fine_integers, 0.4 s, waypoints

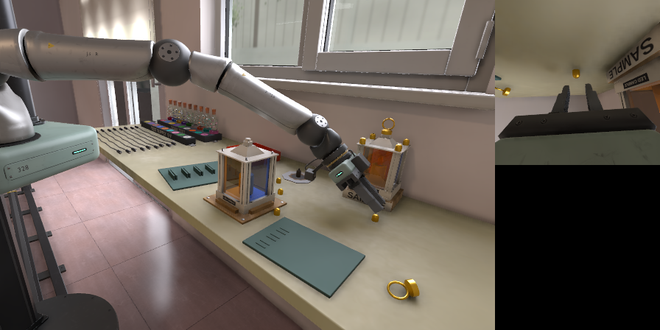R 870 203 784, 73 -22 -64, 29 96 0, 29. Base. Camera 715 -400 1052, -23 91 -33, 96 26 5
87018,20251,78376,3338,22483,-1552,2917,0,0,0

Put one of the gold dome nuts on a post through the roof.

86964,20248,75860,3347,22481,-1540,2917,-11,7,-1
